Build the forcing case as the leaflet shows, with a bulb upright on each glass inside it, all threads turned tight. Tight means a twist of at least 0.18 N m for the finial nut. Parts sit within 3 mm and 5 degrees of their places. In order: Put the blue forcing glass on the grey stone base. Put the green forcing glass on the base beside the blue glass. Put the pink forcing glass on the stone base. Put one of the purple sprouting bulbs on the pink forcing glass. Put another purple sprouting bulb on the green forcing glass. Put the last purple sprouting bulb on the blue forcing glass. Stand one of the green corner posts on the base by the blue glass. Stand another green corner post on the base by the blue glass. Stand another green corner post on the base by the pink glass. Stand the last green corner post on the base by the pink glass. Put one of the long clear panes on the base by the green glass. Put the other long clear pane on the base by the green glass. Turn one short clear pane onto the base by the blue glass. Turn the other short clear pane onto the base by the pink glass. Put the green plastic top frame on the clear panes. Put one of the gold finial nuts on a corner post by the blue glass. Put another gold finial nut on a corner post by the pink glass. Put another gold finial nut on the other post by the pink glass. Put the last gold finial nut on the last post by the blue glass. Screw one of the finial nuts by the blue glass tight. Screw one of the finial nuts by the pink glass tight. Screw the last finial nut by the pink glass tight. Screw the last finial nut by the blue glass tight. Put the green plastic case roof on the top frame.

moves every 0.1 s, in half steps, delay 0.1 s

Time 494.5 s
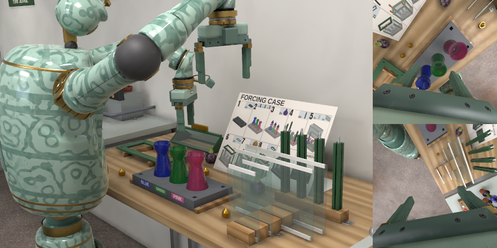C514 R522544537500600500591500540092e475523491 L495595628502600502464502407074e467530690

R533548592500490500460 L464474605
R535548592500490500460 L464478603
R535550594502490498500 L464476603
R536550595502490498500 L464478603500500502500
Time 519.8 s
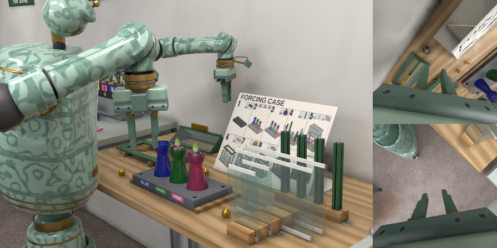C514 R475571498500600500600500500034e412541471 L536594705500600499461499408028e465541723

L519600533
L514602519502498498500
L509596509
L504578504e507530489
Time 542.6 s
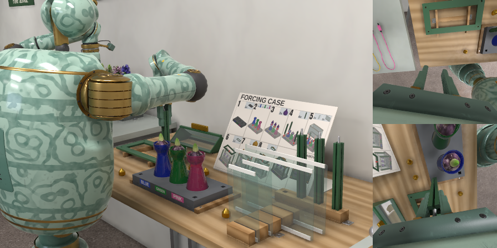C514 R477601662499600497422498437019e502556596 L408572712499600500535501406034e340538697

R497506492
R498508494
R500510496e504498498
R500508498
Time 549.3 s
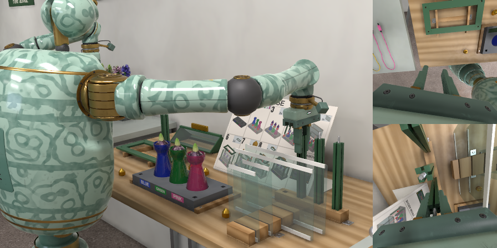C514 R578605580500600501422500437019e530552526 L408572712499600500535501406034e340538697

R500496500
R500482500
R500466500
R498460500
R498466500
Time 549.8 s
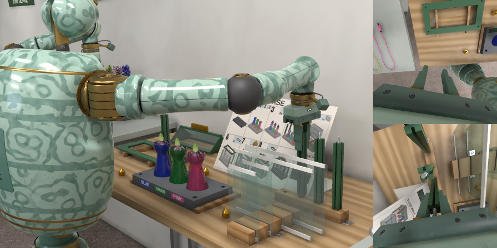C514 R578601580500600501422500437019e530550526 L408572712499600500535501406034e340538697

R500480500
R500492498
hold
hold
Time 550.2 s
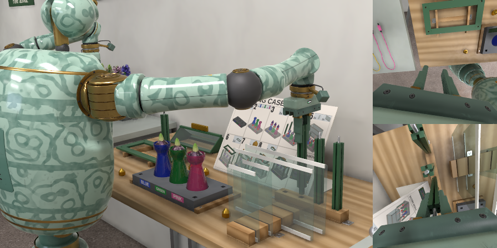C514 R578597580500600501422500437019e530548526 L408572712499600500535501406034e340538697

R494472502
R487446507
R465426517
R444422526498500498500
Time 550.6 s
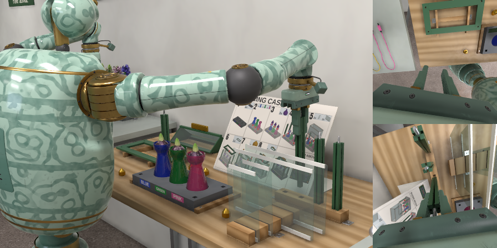C514 R576589582500600501422500437019e530545526 L408572712499600500535501406034e340538697

R425426536
R415440541
R409450543500500500500
R403458546
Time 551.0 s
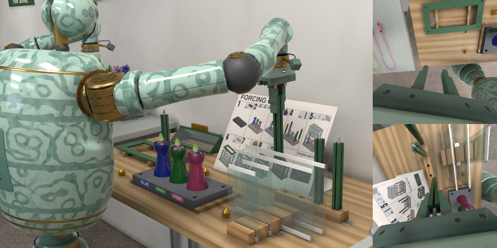C514 R560575589501600500422501437019e529538526 L408572712499600500535501406034e340538697

R401464546500500500500
R399468548
R399470548500500498500
R399470548
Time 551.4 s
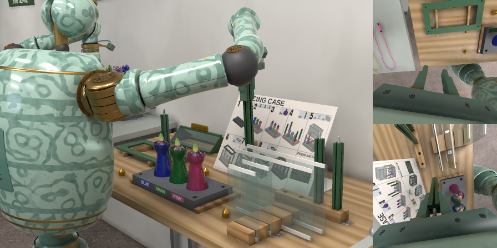C514 R539568599502600500422502437019e529535530 L408572712499600500535501406034e340538697

R399472548
R399472548
R399472548500500500500
R399470548500500498500
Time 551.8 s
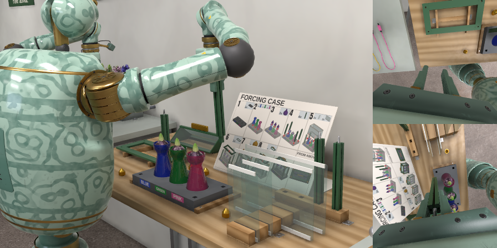C514 R518562610503600499422502437019e528531541 L408572712499600501535501406034e340538697

R399470548
R399470548
R401472548502500500500
R401472548
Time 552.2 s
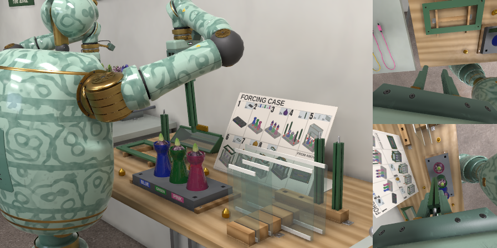C514 R497555620505600499422503437019e524527557 L408572712499600501535501406034e340538697

R399474548500500498500e452470578
R399480548
R399496548
R403514548
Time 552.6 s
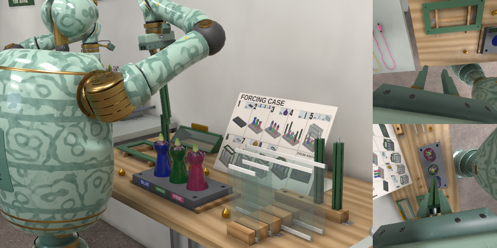C514 R475551630506600498422504437019e514521574 L408572712499600501535501406034e340538697

R411540543502498500500
R423564538
R438586529500500500500
R456598522
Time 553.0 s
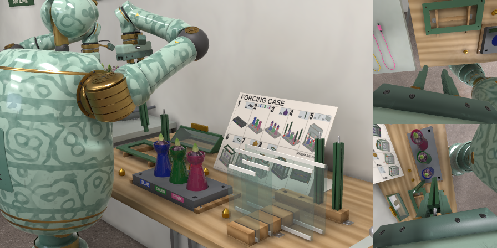C514 R458561639507600499423505437019e504526590 L408572712499600501535501406034e340538697

R471606514
R481608510
R488598503
R494582500
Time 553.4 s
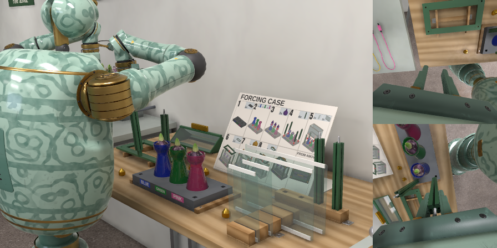C514 R452584643507600498422505437019e501542596 L408572712499600500535501406034e340538697

R498560500
R498538498
R500518498
hold
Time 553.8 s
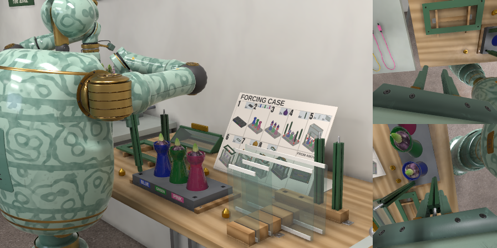C514 R451596643507600498423505437019e502551597 L408572712499600500535501406034e340538697

hold
hold
R500500500502500498500
R500504500
R500508500502500500500e502516498
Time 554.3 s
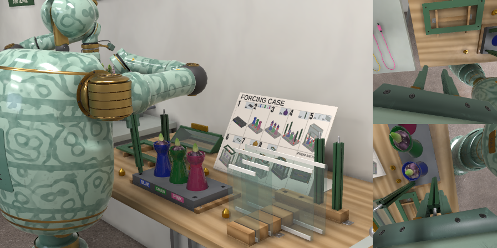C514 R452596643508600499423506437019e502552597 L408572712499600500535501406034e340538697

R500510500
R498506498
R494502498
R492502499
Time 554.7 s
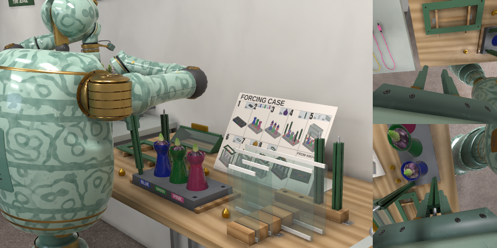C514 R452598643508600500422506437019e502554597 L408572712499600500535501406034e340538697

R490502501
R492500501
R492500501
R496502500
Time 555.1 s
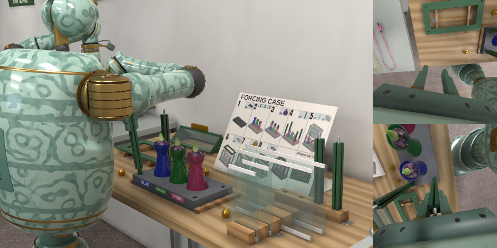C514 R450598643510600499422507437019e500554598 L408572712499600500535501406034e340538697

R500504500503500508500
R504506500503500510500
R506508500503498510500
R506508500
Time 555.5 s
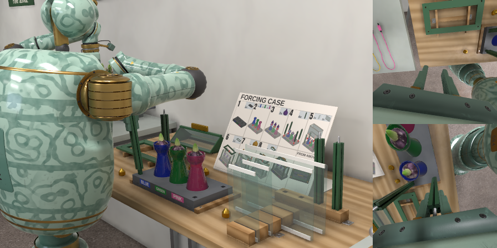C514 R451599643508600499422506437019e501554597 L408572712499600501535501406034e340538697

R506506500503500508500
R508504499
R508504499502500506500
R508506499500500506500
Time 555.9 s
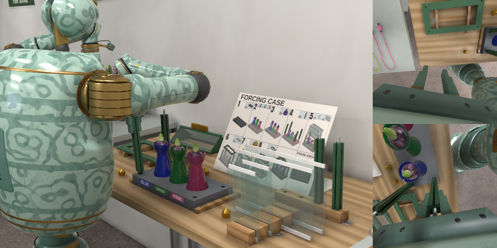C514 R453601643504600500422503437019e504557595 L408572712499600500535501406034e340538697

R506506500500500506500
R504508498
R502508498
R500508500
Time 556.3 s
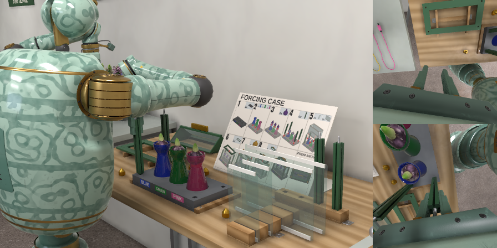C514 R454602642500600501422500437019e505560593 L408572712499600500535501406034e340538697

R500506500
R500504500
hold
hold
R500498500
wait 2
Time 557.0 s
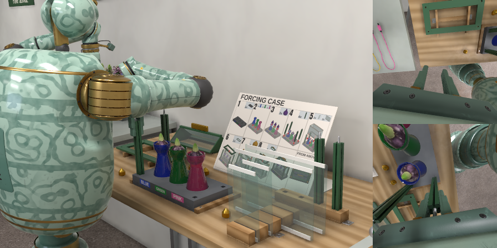C514 R454603643500600500422500437019e505561593 L408572712499600500535501406034e340538697

hold
R500500498500500500518
hold
hold
hold
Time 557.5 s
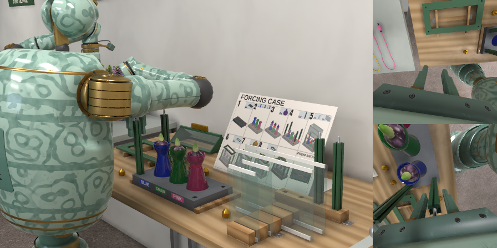C514 R454603643500600500422500437037e505561593 L408572712499600500535501406034e340538697

R500494500
R500476500502500500500
R500452498
R500428498
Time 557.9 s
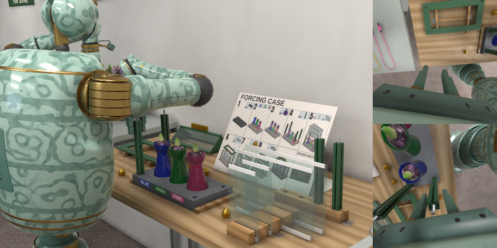C514 R454600643500600501422501437037e506559593 L408572712499600500535501406034e340538697

R500416498
R509424493
R523442486500500500504
R550458472
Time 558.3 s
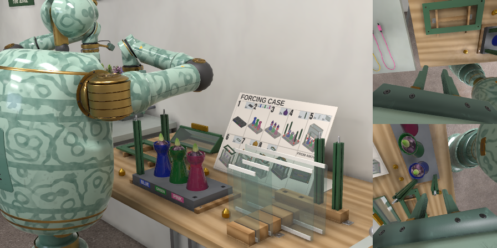C514 R456584642500600501422501437039e506548593 L408572712499600500535501406034e340538697

R573468458
R586478451
R592486449498500500500
R594492446
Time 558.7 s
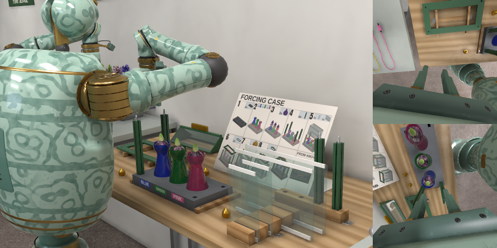C514 R471578633500600502422501437041e516544582 L408572712499600500535501406034e340538697

R594494446
R596496446
R596498446
R596500446
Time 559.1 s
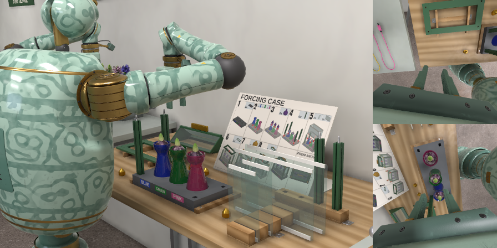C514 R492577622499600501422500437041e526542563 L408572712499600500535501406034e340538697

R594500448
R594498448
R592498449
R594498446498500498500
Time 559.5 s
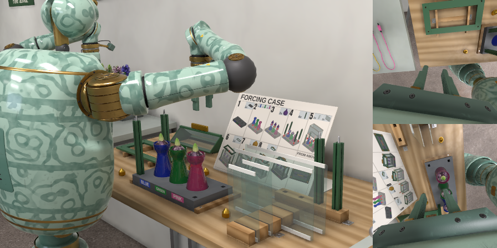C514 R512576611499600501422500437041e530541544 L408572712499600500535501406034e340538697

R596498446
R596498446
R594498448
R594498448
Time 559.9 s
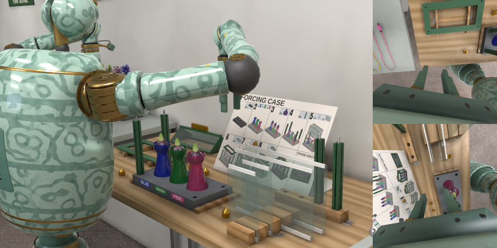C514 R532576599499600501423500437041e530540530 L408572712499600500535501406034e340538697

R594498448
R594498448
R594498448
R594500448
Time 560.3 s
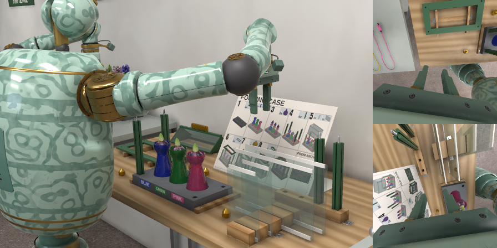C514 R553576588499600501423500437041e529539522 L408572712499600500535501406034e340538697

R596502448
R594506448
R592508451
R589518453
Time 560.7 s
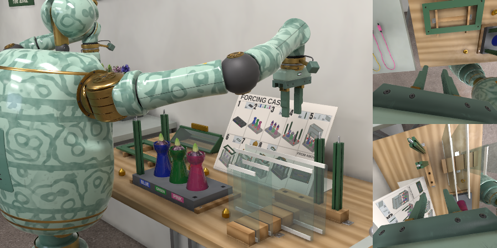C514 R573577577498600502423500437041e529538521 L408572712499600501535501406034e340538697

R579526458
R554532472
R529532488
R512522497
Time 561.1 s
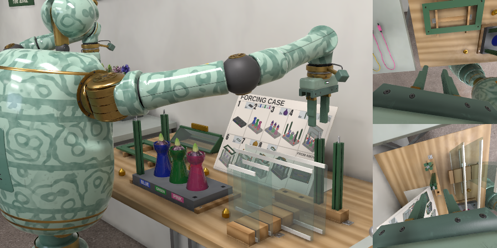C514 R587583569499600502422500437041e530539526 L408572712499600501535501406034e340538697

hold
hold
hold
R500498500
hold
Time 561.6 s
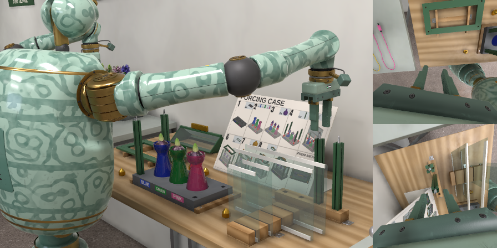C514 R588585569499600502422500437041e530541526 L408572712499600500535501406034e340538697

R498506500
R498520498498500500500
R498538498
R498552498
R498558498
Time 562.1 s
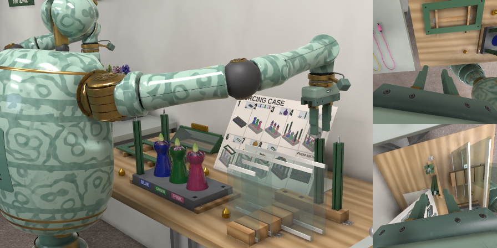C514 R588589569499600501422500437041e530543526 L408572712499600500535501406034e340538697

R500560498
R500552500
R498538500
R498522500
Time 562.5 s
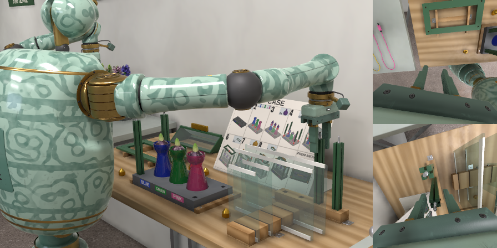C514 R588601569499600500422499437041e530549525 L408572712499600500535501406034e340538697

R500508500
hold
hold
R498500500500500500460
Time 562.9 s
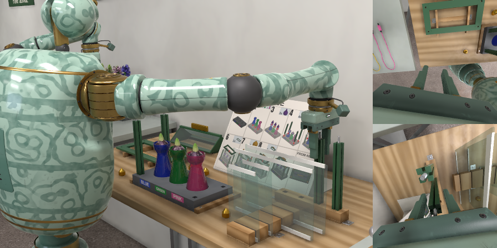C514 R588605569499600500422500437041e530550525 L408572712499600500535501406034e340538697

R498500498500500500460
R500498498500500500460
hold
R500488500
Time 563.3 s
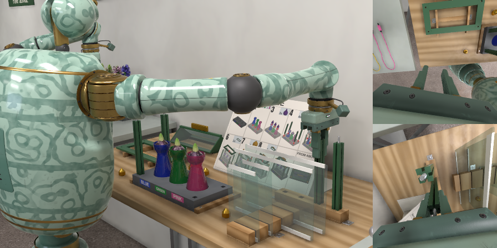C514 R588605569499600500422500437019e530550525 L408572712499600500535501406034e340538697

R498472500
R498462500
R500462500
R500472500
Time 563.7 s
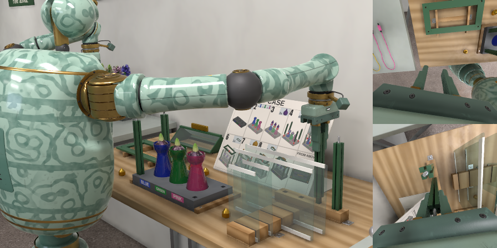C514 R588599569499600500422500437019e530548525 L408572712499600500535501406034e340538697

hold
hold
hold
R496474500
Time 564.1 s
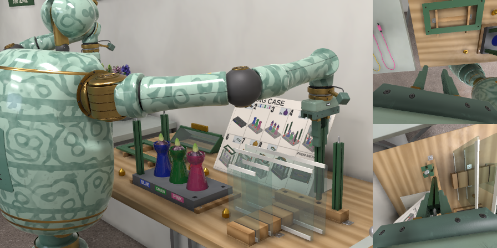C514 R588597569499600500422500437019e530546525 L408572712499600500535501406034e340538697

R488450505
R473430514
R458420523500500502500
R442420531
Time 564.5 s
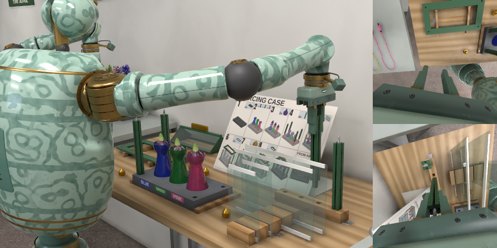C514 R584585571499600501422500437019e530542524 L408572712499600501535501406034e340538697

R433428535500500504500
R427434540
R423440542500500504500
R419444544500500504500
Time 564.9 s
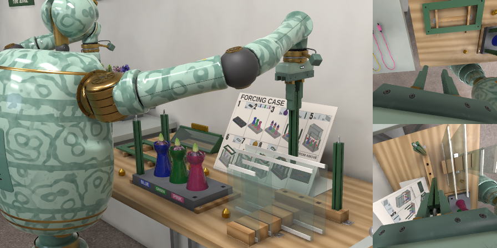C514 R570571579498600501423499437019e528535523 L408572712499600500535501406034e340538697

R417448547500500504500
R414452549500500504500
R412460549500500506500
R412476549
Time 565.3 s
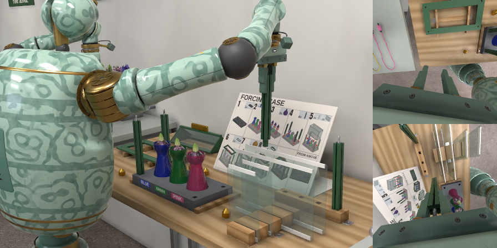C514 R552560589496600500423497437019e527530525 L408572712499600500535501406034e340538697

R412494549502500504500
R415520547500500504500
R427546540500500504500
R440572533
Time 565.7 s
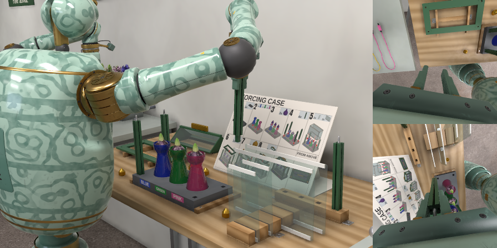C514 R534561599494600500423495437019e528530530 L408572712499600500535501406034e340538697

R458588523502500504500
R471598514
R483600507
R490588505
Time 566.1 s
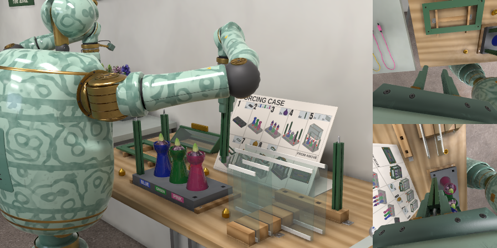C514 R526581603492600501423494437019e531543533 L408572712499600500535501406034e340538697

R494570502
R498550500
R500532498
R500516498
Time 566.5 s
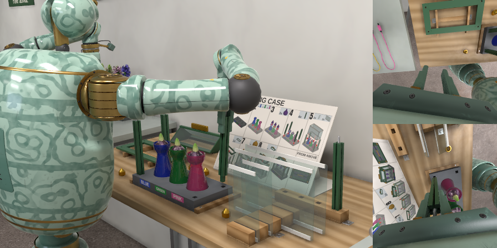C514 R526595604492600501423494437019e531552532 L408572712499600500535501406034e340538697

hold
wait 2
R498500500
R498504500
R500508500
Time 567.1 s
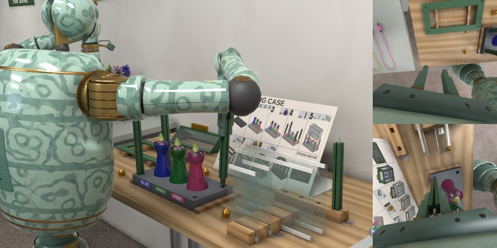C514 R526596604492600501423494437019e531553532 L408572712499600500535501406034e340538697

R500508500
R502506498
R504504498
R506500498
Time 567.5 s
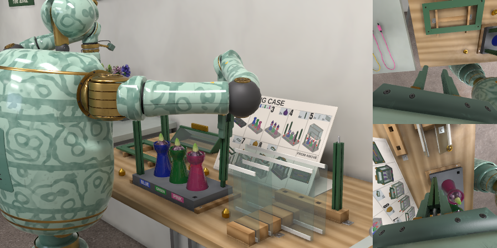C514 R526598604492600501423494437019e531554532 L408572712499600500535501406034e340538697

R506498500
R506500500
R506502500
R504502500500500496500
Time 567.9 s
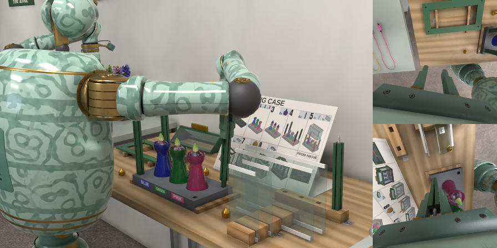C514 R527598604491600501423493437019e531554532 L408572712499600500535501406034e340538697

R498504500500500494500
R494508500499500492500
R494510498499500492500
R494508498499500492500
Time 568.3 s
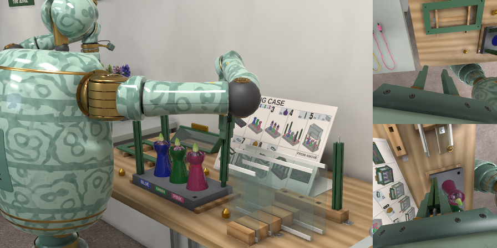C514 R526599604492600501423494437019e531554532 L408572712499600500535501406034e340538697

R494504500499500492500
R492504501
R492506501500500494500
R492508501500500494500
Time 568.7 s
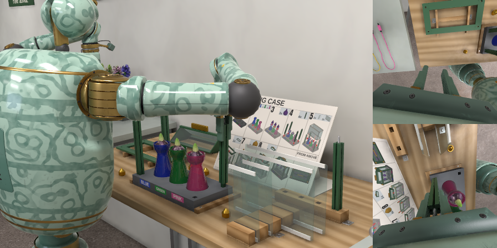C514 R525600604496600500423497437019e531555532 L408572712499600500535501406034e340538697

R492506501500500494500
R494506498
R498508498
R500510498
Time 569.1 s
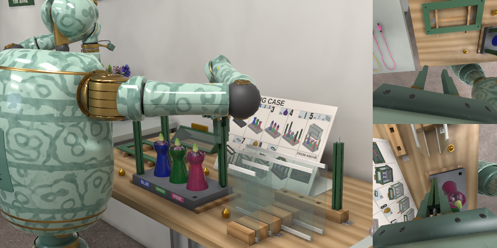C514 R523602604500600500422500437019e531556533 L408572712499600500535501406034e340538697

R498508500
hold
hold
R500502498
